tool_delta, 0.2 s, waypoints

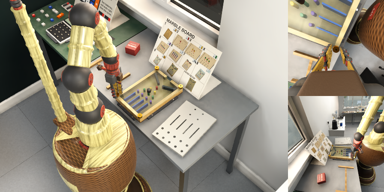R -227 1434 1217, -1 100 0, -42 0 -91, 31. Camera 1499, -4 77 64, 100 5 0

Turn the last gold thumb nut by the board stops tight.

R500500500500500500510
